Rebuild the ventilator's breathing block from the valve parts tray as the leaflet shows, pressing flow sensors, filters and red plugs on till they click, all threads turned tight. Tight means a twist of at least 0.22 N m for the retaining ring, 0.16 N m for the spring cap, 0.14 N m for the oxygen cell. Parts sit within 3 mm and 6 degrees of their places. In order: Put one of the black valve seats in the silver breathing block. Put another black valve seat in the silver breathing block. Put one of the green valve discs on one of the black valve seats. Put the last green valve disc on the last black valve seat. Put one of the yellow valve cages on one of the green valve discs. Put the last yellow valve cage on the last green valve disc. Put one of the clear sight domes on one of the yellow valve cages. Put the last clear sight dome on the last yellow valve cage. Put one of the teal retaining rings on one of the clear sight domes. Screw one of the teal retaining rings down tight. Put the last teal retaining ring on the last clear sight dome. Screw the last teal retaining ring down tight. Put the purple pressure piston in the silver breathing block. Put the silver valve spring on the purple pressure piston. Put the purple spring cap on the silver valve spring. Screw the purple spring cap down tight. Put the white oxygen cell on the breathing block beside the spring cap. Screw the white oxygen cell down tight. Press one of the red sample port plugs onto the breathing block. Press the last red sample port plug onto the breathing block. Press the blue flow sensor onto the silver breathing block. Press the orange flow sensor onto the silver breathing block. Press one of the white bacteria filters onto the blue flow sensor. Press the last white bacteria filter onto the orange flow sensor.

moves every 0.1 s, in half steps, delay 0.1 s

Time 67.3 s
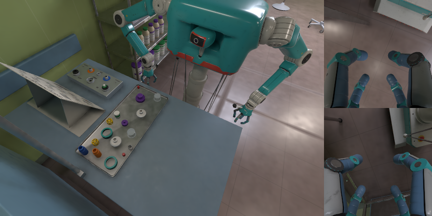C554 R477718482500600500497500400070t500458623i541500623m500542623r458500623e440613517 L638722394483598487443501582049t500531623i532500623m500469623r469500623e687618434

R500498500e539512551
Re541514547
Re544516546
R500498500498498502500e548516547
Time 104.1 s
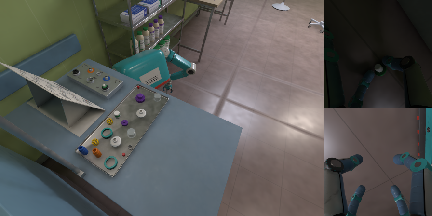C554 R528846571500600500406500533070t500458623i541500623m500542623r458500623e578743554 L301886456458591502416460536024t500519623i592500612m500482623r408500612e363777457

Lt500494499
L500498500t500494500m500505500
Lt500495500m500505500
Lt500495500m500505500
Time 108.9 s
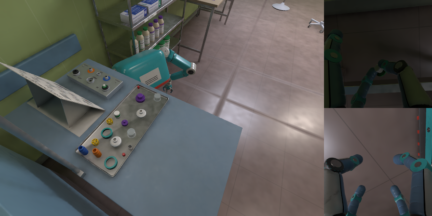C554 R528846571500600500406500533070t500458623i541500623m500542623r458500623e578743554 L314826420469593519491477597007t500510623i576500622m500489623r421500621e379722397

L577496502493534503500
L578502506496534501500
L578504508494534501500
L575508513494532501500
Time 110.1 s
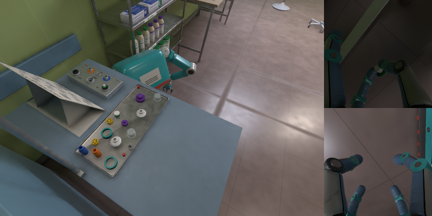C554 R528846571500600500406500533070t500458623i541500623m500542623r458500623e578743554 L362835430482595524562492578007t500510623i576500622m500489623r421500621e403722394

L566526528494534501500
L563528529493534503500
L563528529495532503500
L563528529494532501500
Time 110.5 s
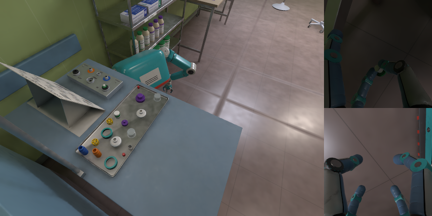C554 R528846571500600500406500533070t500458623i541500623m500542623r458500623e578743554 L376841436486596523579496561007t500510623i576500622m500489623r421500621e412729396

L564528527494532501500e543532517
L558524526494530501500e552534523
L550520523496526501500e554528523
L541518519496522501500e549522522
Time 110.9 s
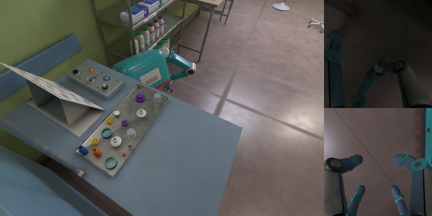C554 R528846571500600500406500533070t500458623i541500623m500542623r458500623e578743554 L389847442491597522591500541007t500510623i576500622m500489623r421500621e422735400

L532514515496516501500e541518521
L520508510498512502500e528510514
L513504505e516510511
Le511504506
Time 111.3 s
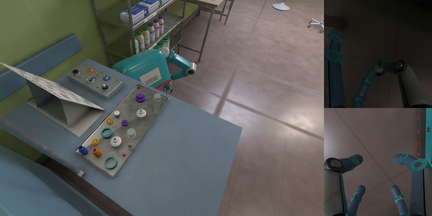C554 R528846571500600500406500533070t500458623i541500623m500542623r458500623e578743554 L396850445492598521595501530007t500510623i576500622m500489623r421500621e429738404

L502498500
hold
L500498500500502500500
hold
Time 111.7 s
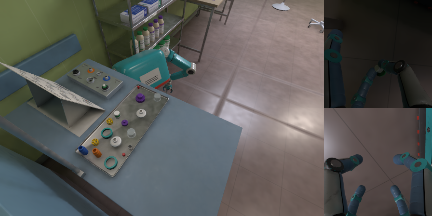C554 R528846571500600500406500533070t500458623i541500623m500542623r458500623e578743554 L396850445492598521595501530007t500510623i576500622m500489623r421500621e429738404

B499500499
B491500490
B479500474
B470501461
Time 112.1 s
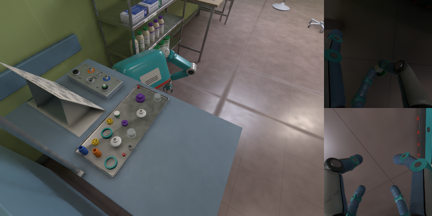C554 R531846568500600500406500535070t500458623i541500623m500542623r458500623e582743548 L397851444493598521596501527007t500510623i576500622m500489623r421500621e429738402

R502498498 B470500459
L498498502 B479499469
B491499481
R498498502 L500498500 B497500481
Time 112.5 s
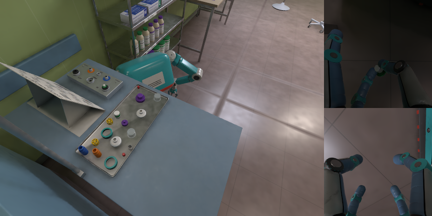C554 R544846554500600500410500543070t500458623i541500623m500542623r458500623e592743532 L399850443495598521598501519007t500510623i576500622m500489623r421500621e427738399

B498500469
B498500455
L500498502 B497500442
R502498498 B497499433
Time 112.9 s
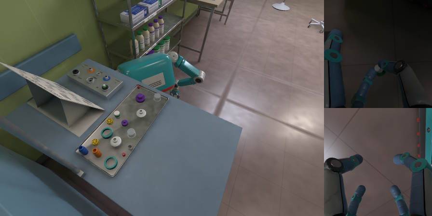C554 R550846547500600500414500552070t500458623i541500623m500542623r458500623e596743518 L395851450497598522600501509007t500510623i576500622m500489623r421500621e418738404

B497499427
B497498427
B497497432
B497496441
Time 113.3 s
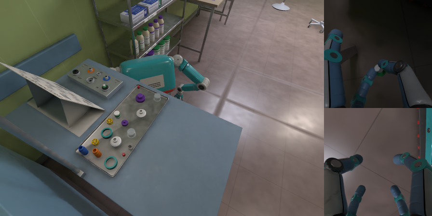C554 R561846531500600500426500567070t500458623i541500623m500542623r458500623e600743494 L390851465501598522600501490007t500510623i576500622m500489623r421500621e404738416

B498496454
B499495470
R500498502
L501498496
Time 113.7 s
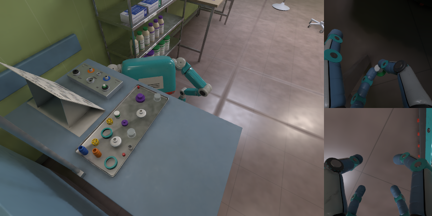C554 R565846521500600500433500574070t500458623i541500623m500542623r458500623e601743483 L388851475503598522598501480007t500510623i576500622m500489623r421500621e398738423

hold
hold
hold
B502500503
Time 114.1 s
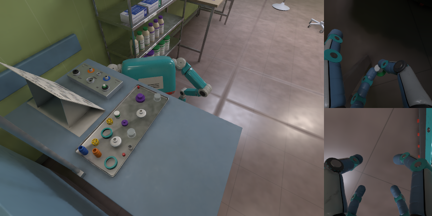C554 R565846521500600500433500575070t500458623i541500623m500542623r458500623e601743483 L388851475503598522598501480007t500510623i576500622m500489623r421500621e398738423

B509500515
B519501535
R500498502 L500498500 B527502557
L500498498 B530503570
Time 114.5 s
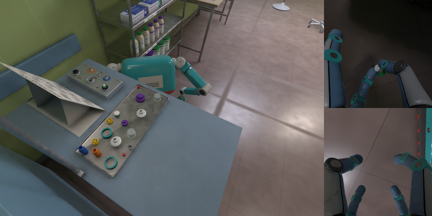C554 R563846530500600500431500572070t500458623i541500623m500542623r458500623e599743497 L387850477503598522598501483007t500510623i576500622m500489623r421500621e399738426

L500498498 B529503569
B524503556
B514504534
hold
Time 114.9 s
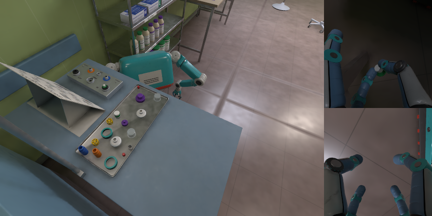C554 R553846553500600500421500561070t500458623i541500623m500542623r458500623e595743523 L388850474499598522600501498007t500510623i576500622m500489623r421500621e407738425

R501498496 L500498502
hold
hold
hold
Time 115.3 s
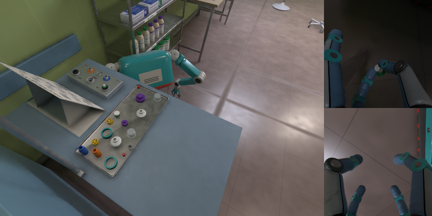C554 R552846555500600500420500560070t500458623i541500623m500542623r458500623e594743524 L388851474499598522600501499007t500510623i576500622m500489623r421500621e407738425

B500500500
B499500505
B498500518
B497500534
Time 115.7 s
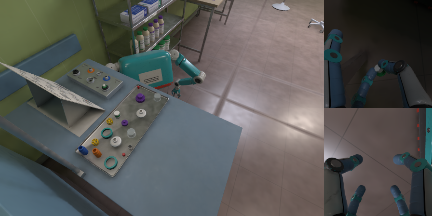C554 R552846555500600500419500559070t500458623i541500623m500542623r458500623e594743526 L388851473499598522600501500007t500510623i576500622m500489623r421500621e409738423

R500498502 L500498498 B496500550
B496501562
B495501571
R498498500 B494501576
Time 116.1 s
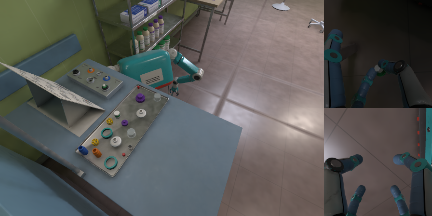C554 R544846564500600500412500548070t500458623i541500623m500542623r458500623e590743542 L394851460496598521599501514007t500510623i576500622m500489623r421500621e423738413

B494502576
B494503570
B494504561
B495505547
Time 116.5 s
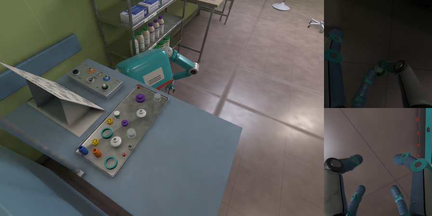C554 R533846574500600500405500530070t500458623i541500623m500542623r458500623e582743561 L405850444492598520595501532007t500510623i576500622m500489623r421500621e441738403

B497505531
B497505516
R502498500 B494505514
B489506525
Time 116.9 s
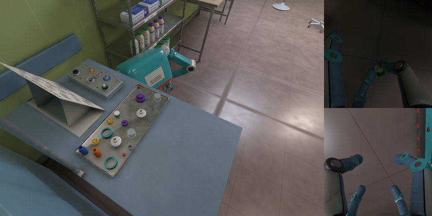C554 R528846578500600500403500523070t500458623i541500623m500542623r458500623e579743566 L409851438490598520592501539007t500510623i576500622m500489623r421500621e447738401

L500498500 B485505541
B481505559
R498498500 B478505573
R498498500 L502498498 B475505586
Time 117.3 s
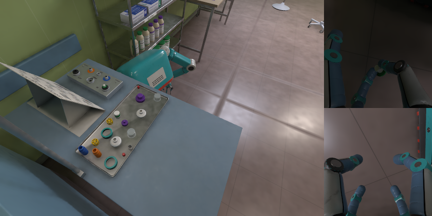C554 R526846577500600500401500515070t500458623i541500623m500542623r458500623e578743571 L420851429489598519589501546007t500510623i576500622m500489623r421500621e462738394

B473504597
B472504603
B472505605
R498498500500498500500 B473504604
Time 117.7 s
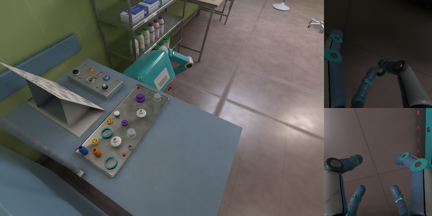C554 R519846578500600500400500496070t500458623i541500623m500542623r458500623e570743583 L443851412485598516578501563007t500510623i576500622m500489623r421500621e492738386

B475505601
R500498500500500500500 B478505592
B481505579
B485506564
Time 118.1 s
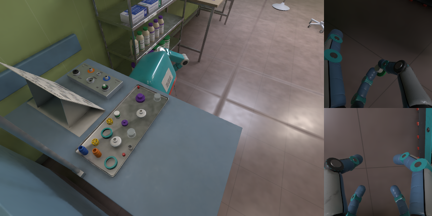C554 R509846578500600500403500475070t500458623i541500623m500542623r458500623e558743593 L469851400482598513563501577007t500510623i576500622m500489623r421500621e521738384

L498498500 B490506548
R502498500 B495507531
B494506518
B486506511
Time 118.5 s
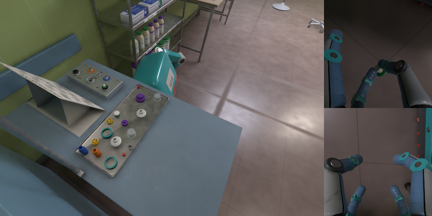C554 R504846577500600500406500466070t500458623i541500623m500542623r458500623e554743595 L481851396481598511556501583007t500510623i576500622m500489623r421500621e532738385

L500498502 B475506514
R502498500 B464505523
R500498500 B454503531
L500496498 B447502537
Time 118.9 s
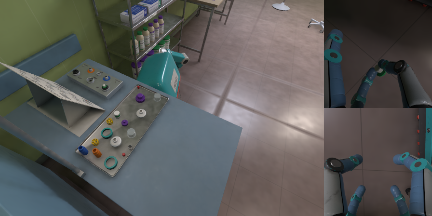C554 R518846575501600500406500467070t500458623i541500623m500542623r458500623e569743592 L493851394481598511557501582007t500510623i576500622m500489623r421500621e548738382

B442501538
B438500540
L502500500 B436500539
B437499536
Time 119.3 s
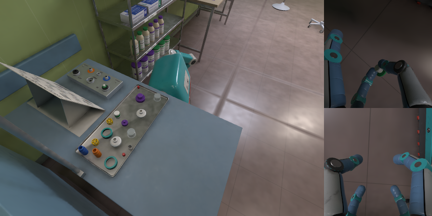C554 R539846571500600500407500462070t500458623i541500623m500542623r458500623e590743591 L523850388481598510552501585007t500510623i576500622m500489623r421500621e579738379

B441499535
B447498532
B456498528
B467498523
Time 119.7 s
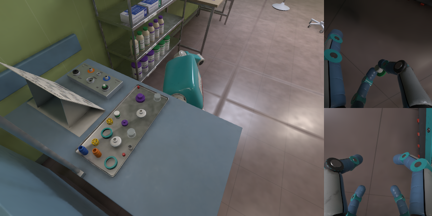C554 R558846567500600500410500457070t500458623i541500623m500542623r458500623e606743590 L553851384480598509548501588007t500510623i576500622m500489623r421500621e607738378

B478497518
R500498500 L498498500 B489497513
B496497510
B498497514
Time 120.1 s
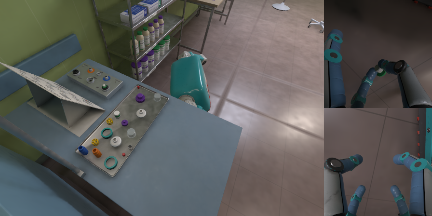C554 R563846566500600500411500454070t500458623i541500623m500542623r458500623e609743590 L564851383480598509544501590007t500510623i576500622m500489623r421500621e616738379

B498497523
B496497532
B495497541
B494498549
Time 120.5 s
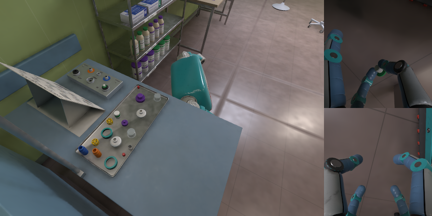C554 R558846565500600500415500447070t500458623i541500623m500542623r458500623e600743593 L572851382479598507538501593007t500510623i576500622m500489623r421500621e626738383

R498498500 L500498500 B493498558
B492498566
L502498500 B491499571
B491499576
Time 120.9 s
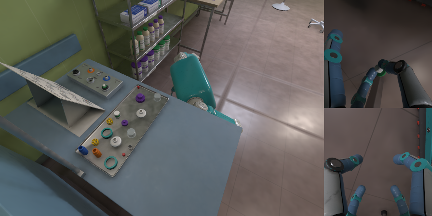C554 R546846561500600500425500434070t500458623i541500623m500542623r458500623e582743596 L591851383478598504522501598007t500510623i576500622m500489623r421500621e645738394

B490500581
B489501585
R500498500 B490502586
B490502589
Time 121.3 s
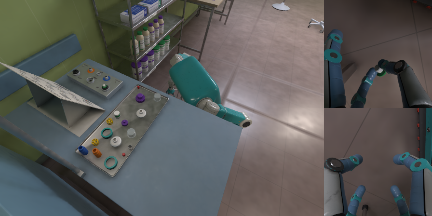C554 R532846553500600500441500419070t500458623i541500623m500542623r458500623e560743595 L614851389478598499500501600007t500510623i576500622m500489623r421500621e665738411

B489502589
B489503586
B490504585
B491505580
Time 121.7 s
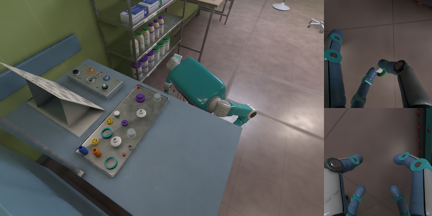C554 R520846541500600500460500408070t500458623i541500623m500542623r458500623e538743589 L637851401479598494478501597007t500510623i576500622m500489623r421500621e681738433

B491505576
B492506569
B493507561
B493507550
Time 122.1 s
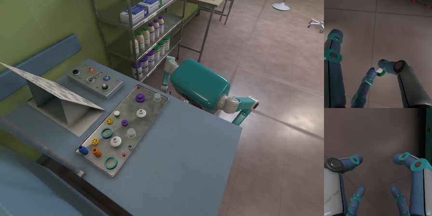C554 R511846529500600500478500402070t500458623i541500623m500542623r458500623e521743580 L652851413480598490460501592007t500510623i576500622m500489623r421500621e690738452

B493508540
B494509531
L498498498 B496509521
R502498502
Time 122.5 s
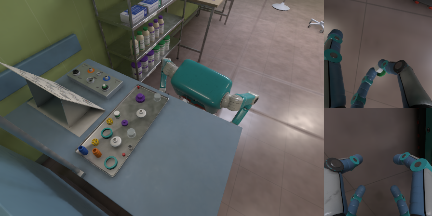C554 R508846523500600500487500401070t500458623i541500623m500542623r458500623e514743575 L659851420481598488452501588007t500510623i576500622m500489623r421500621e692738461

hold
hold
hold
B500500500
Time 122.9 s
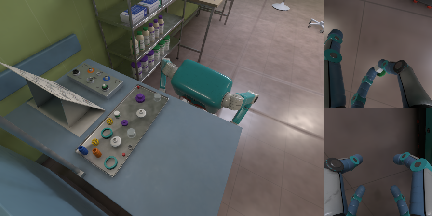C554 R508846523500600500488500401070t500458623i541500623m500542623r458500623e514743575 L660851420481598488451501587007t500510623i576500622m500489623r421500621e692738461

R500494500 L500496500
R498490498e500494500 L498490498e502494498
R498482500e500488502 L498482498e505488497
R498476498e500482502 L498476498e507482497
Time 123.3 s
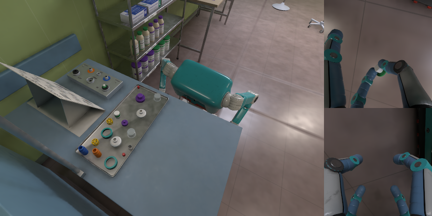C554 R508845522500600500488500401070t500458623i541500623m500542623r458500623e513742575 L659849420481598488451501587007t500510623i576500622m500489623r421500621e693737461

R500470498e501478504 L500470500e508476502
R500466500500500502500e501472504 L500464500498500502500e508472502
R500460500e501466506 L498460500e509468504
R498452500e501462506 L500452498e509462504
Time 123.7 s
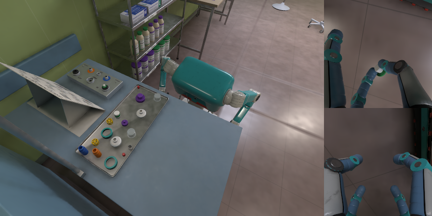C554 R507838522499600500488500401070t500458623i541500623m500542623r458500623e514736576 L659842420481597487451502587007t500510623i576500622m500489623r421500621e695730462

R500446500e502458509 L500448500e511460504
R500442500498500500500e500454510 L500442500e513456505
R500448500e500460508 L500448500e509460506
R500456500e501466504 L500456500e507466504
